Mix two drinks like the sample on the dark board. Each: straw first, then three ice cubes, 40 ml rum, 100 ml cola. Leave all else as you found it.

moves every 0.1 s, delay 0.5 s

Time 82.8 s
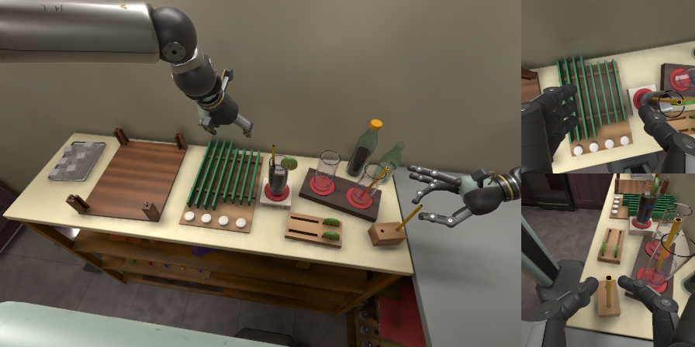C552 R602636331416554500496494600024t500479645i523603629m500520647r477602629e641556263 L481615377516591539592500462077t500548645i523453647m500453647r477454646e406528318 E508552

Rt500505500m500495500
Rt500505500m500495500
Rt500505500m500495500
Rt500505500m500495500
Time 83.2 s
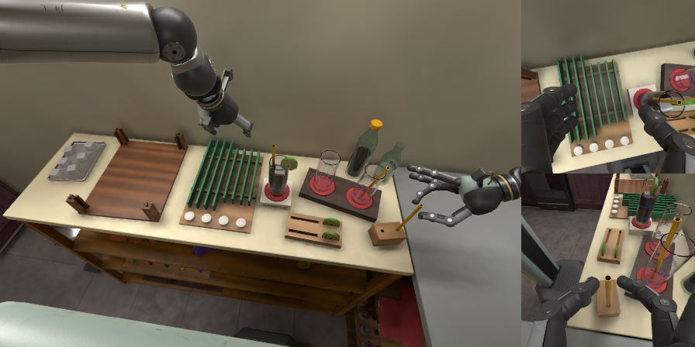C552 R602636331416554500496494600017t500482645i523603629m500517647r477602629e641556263 L481615378516591539592500462077t500548645i523453647m500453647r477454646e406528318 E508552

Rt500505500m500495500
Rt500502499m500496498
Rt500505497i500497503m500491495r500497503
Rt500508496i500494505m500486493r500494505
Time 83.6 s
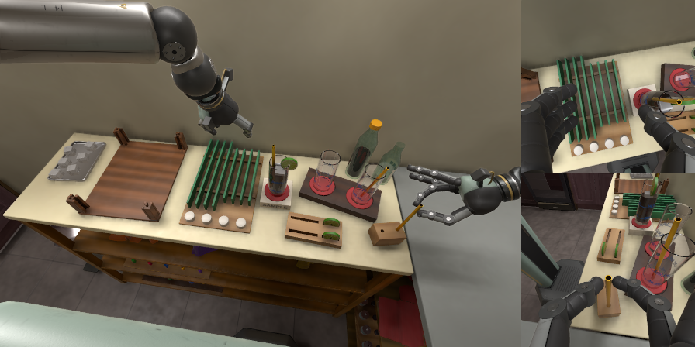C552 R602636331416554500496494600006t500487645i523603629m500511647r477602629e641556263 L481615378516591539592500462077t500548645i523453647m500453647r477454646e406528318 E508552

R498497499t500509495m500486493
R498488499t500509496i500494505m500486494r500494505
R499476499i500494505r500494505
R499468499i500493505r500493505
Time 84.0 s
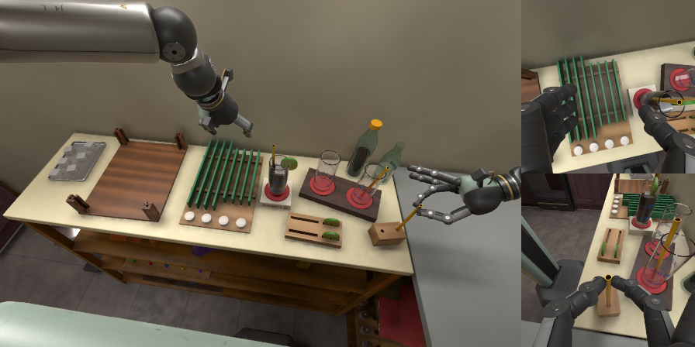C552 R602636331416554500496494600004t500488645i523603629m500510647r477602630e642556263 L481615378516591539592500462077t500548645i523453647m500453647r477454646e406528318 E508552

R497464499i500493505r500493505
R493456498500500500500i500494504
R487449498i500493504r500495503
R477447496e505484485
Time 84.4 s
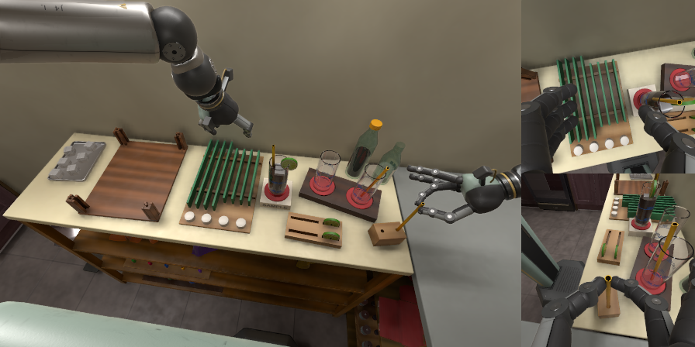C552 R602631331416554500497494600003t500489644i523596635m500509646r477595635e642554261 L481615377516591539592500462077t500548645i523453647m500453647r477454646e406528318 E508552

R466448495500500500500
R456453497i500496502r500497502
R451459502i500496502r500497502
R451468512
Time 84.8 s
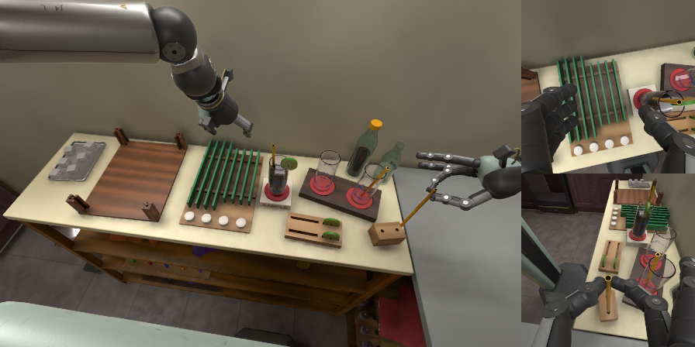C552 R600613330416554501497494600003t500489644i523588640m500509646r477589640e644549256 L481615378516591539592500462077t500548645i523453647m500453647r477454646e406528318 E508552

R456476521i500496502r500499500
R463483533
R470488543e484492544
R476495551i500498501r500498501e477490550
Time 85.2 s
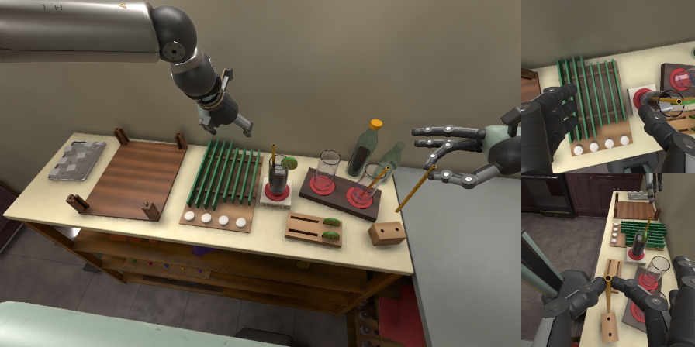C552 R583593330416555501497494600003t500489644i523583643m500509646r477585642e646545251 L481615378516591539592500462077t500548645i523453647m500453647r477454646e406528318 E508552

R480499555501501500500e469492553
R481503555i500499500r500496502e465493552
R482506550
R483508538
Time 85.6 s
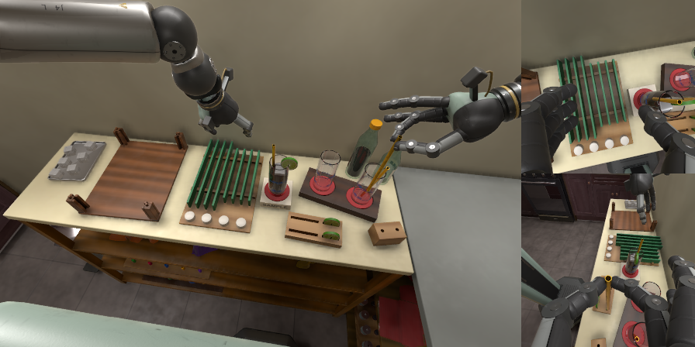C552 R567585343416555500496494600003t500489644i523579645m500509646r477583643e641543264 L481615378516591539592500462077t500548645i523453647m500453647r477454646e406528318 E508552

R485507524
R492504511
R498500501
hold
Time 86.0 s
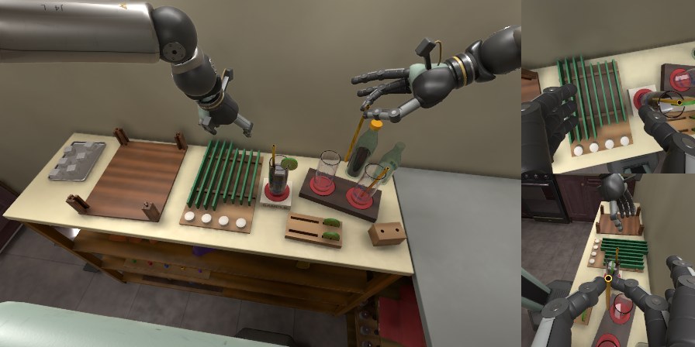C552 R558586367416554500497494600003t500489644i523578645m500509646r477580644e626539285 L481615377516591539592500462077t500548645i523453647m500453647r477454646e406528318 E508552

hold
hold
hold
R500500499
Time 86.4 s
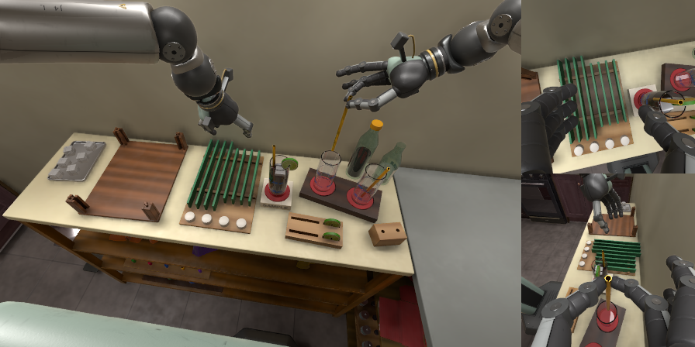C552 R554588373416554501497494600003t500489644i523578645m500509646r477580645e621540291 L482615377516591539592500462077t500548645i523453647m500453647r477454646e406528317 E508552

hold
hold
hold
R499510496501500499500
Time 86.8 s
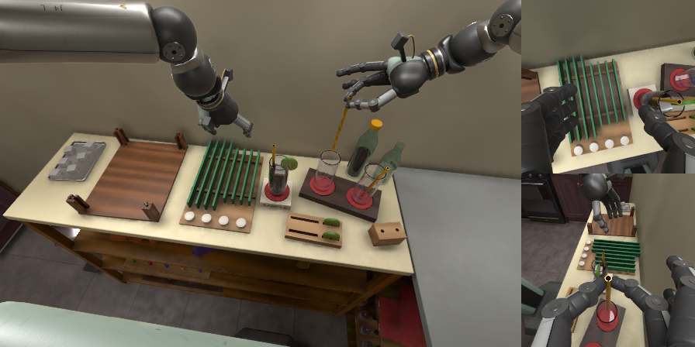C552 R554589374416554501497494600003t500489644i523578645m500509646r477580645e621540291 L481615377516591539592500462077t500548645i523453647m500453647r477454646e406528318 E508552

R498522493502500498500
R498532491504500498500
R498537492505500498500
R498542492506500498500
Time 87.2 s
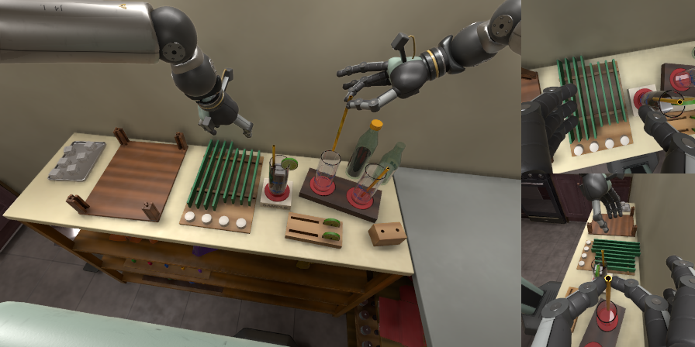C552 R555589374416554501497493600003t500489644i523578645m500509646r477580645e621540291 L481615377516591539592500462077t500548645i523453647m500453647r477454646e406528318 E508552

R498544492506500498500
R498541493506500498500
R498536494506500499500e502516497
R498527494505500499500
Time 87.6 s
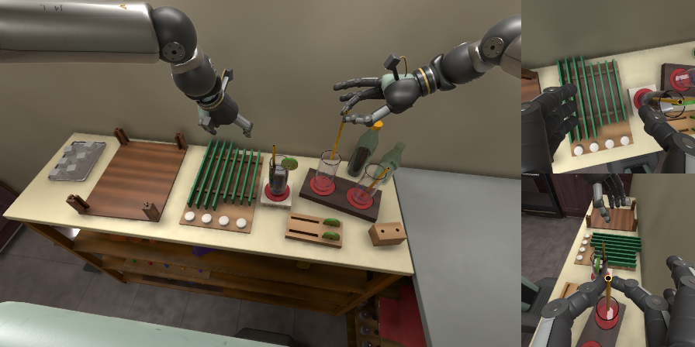C552 R554602371418557504497489599003t500489644i523578645m500509646r477580645e624547289 L481615377516591539592500462077t500548645i523453647m500453647r477454646e406528318 E508552

R498519494505500498500
R499514496505501498500
R499513496504501499500
R499508497
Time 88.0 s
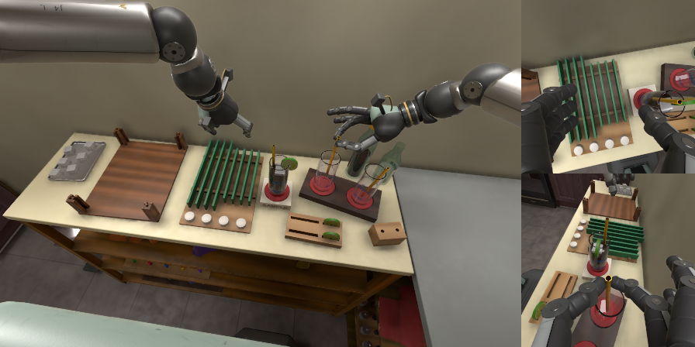C552 R554621369419558509496479598003t500489644i523578645m500509646r477580645e626556286 L481615377516591539592500462077t500548645i523453647m500453647r477454646e406528318 E508552

hold
hold
Rt500504499m500492497
Rt500499500m500499500
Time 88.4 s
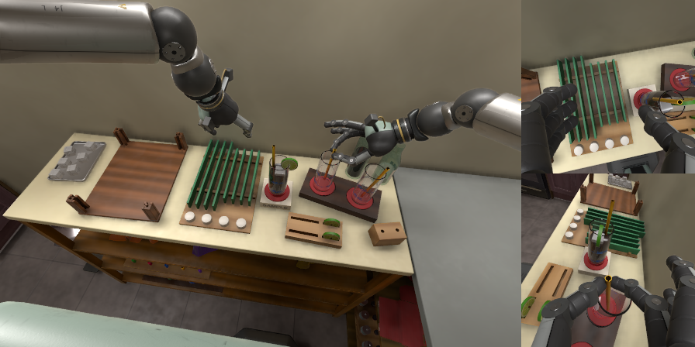C552 R553627368420559513497473596003t500489644i523578645m500509646r477580645e628559284 L481615377516591539592500462077t500548645i523453647m500453647r477454646e406528318 E508552

Rm500501500
hold
Rt500499500m500501500
hold
Rt500495500i500502499m500505500r500501499
Rt500490500i500512493m500509500r500512493
R499499498t500492500i500517491r500516490
Ri500516490m500505500r500518488
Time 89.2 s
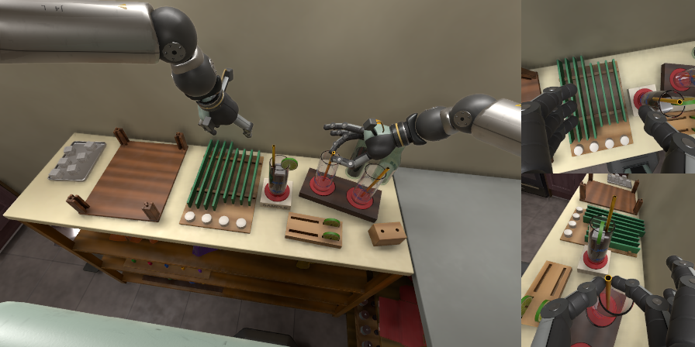C552 R553628368420559514497473596006t500487645i523578645m500512647r477580645e628560284 L481615377516591539592500462077t500548645i523453647m500453647r477454646e406528318 E508552

Ri500514490r500512491
Ri500506495r500509493
R499493499i500504496
R499483499
R500478498502498499500r500502499
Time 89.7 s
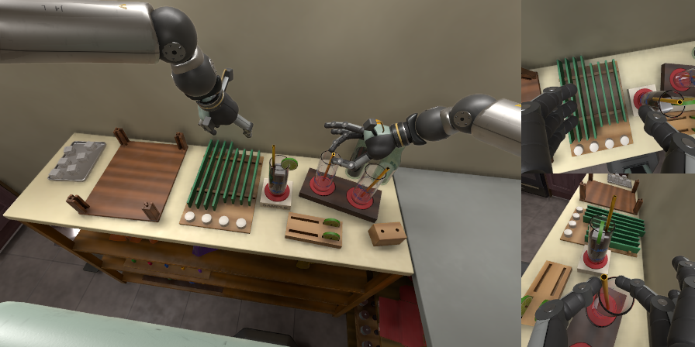C552 R553628367420559514497473596021t500480645i523591638m500519647r477591638e628560284 L481615377516591539592500462077t500548645i523453647m500453647r477454646e406528318 E508552

R501480497505495497500
R505484492511490495500
R513487483519484491500i500505496
R524489473525478488500r500501499e514476481
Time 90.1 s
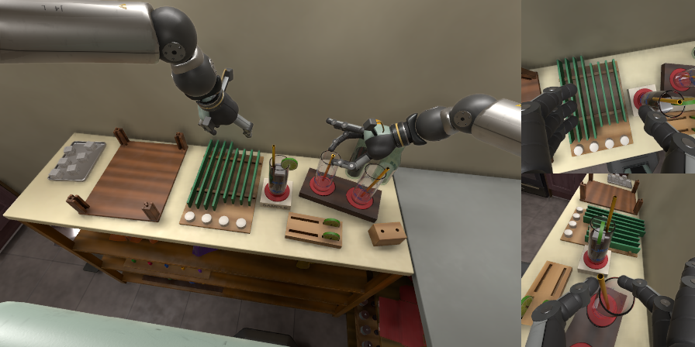C552 R553626367420559514497473596023t500479645i523596635m500520647r477601630e629559283 L481615377516591539592500462077t500548645i523453647m500453647r477454646e406528318 E508552

R534489464529474486500e518473471
R543491461532472485500i500504497
R549493463532472485500i500504496
R555496470532472484500i500504496
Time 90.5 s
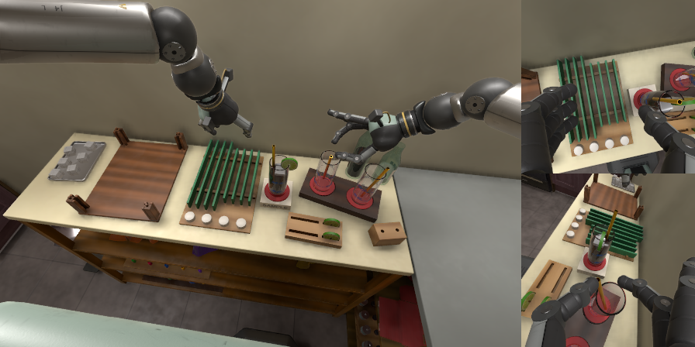C552 R555619365422562513485462591023t500479645i523595636m500520647r477602630e632552280 L481615377516591539592500462077t500548645i523453647m500453647r477454646e406528318 E508552

R559498479531472484500
R561499488530473485500
R563500496529474486500
R563502502528475486500
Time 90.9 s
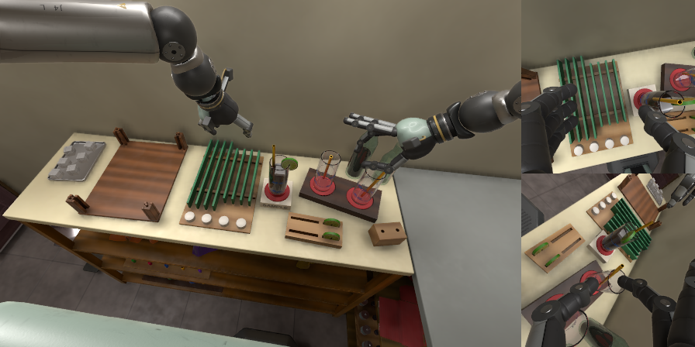C552 R571615351431571515445435553023t500479645i523599632m500520647r477601630e641543264 L481615377516591539592500462077t500548645i523453647m500453647r477454646e406528318 E508552

R564503507527476486500
R563503510525477487500
R562503511524479487500
R561505510523480488500e496506518
